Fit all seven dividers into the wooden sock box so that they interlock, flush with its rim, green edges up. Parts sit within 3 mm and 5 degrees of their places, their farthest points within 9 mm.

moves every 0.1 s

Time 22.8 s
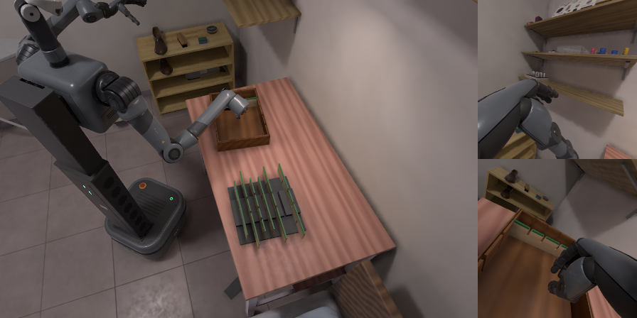C555 R490769508501600510515490598014t517532623i525562625m506562624r487541567e420738429 L376675584584554505482537409096t517513622i529394623m506393625r482393621e251695549

R508500447499515500500
R509500447499514500500
R509500448499514500500
R509500448500514500500
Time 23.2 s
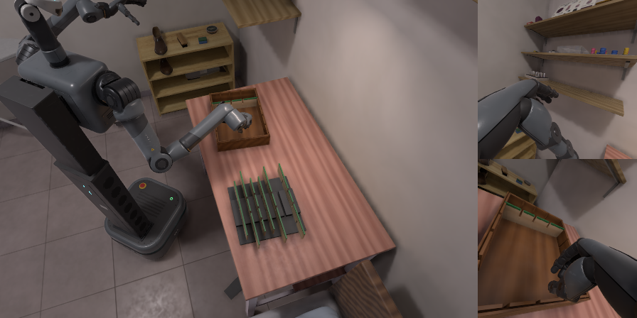C555 R494768484503600508537491592014t517532623i525562625m506562624r487541567e410738418 L376675584584554505482537409096t517513622i529394623m506393625r482393621e251695549

R509500448500514500500
R508500448499515500500e482499487
R508500448499515500500e483499489
R509500448499514500500e486498488
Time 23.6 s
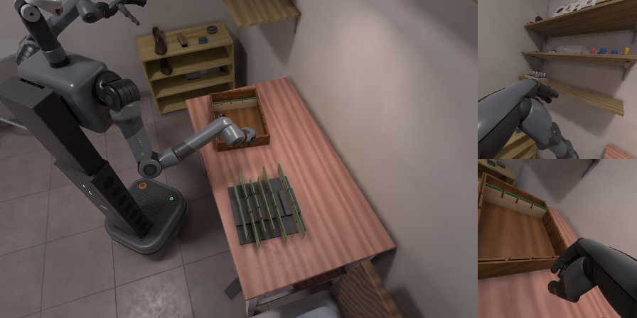C555 R498769461505600507557492582014t517532623i525562625m506562624r487541567e402737411 L376675584584554505482537409096t517513622i529394623m506393625r482393621e251696549

R509499447499514500500
R509500447499515500500
R509500448500515500500
R509499448500515500500
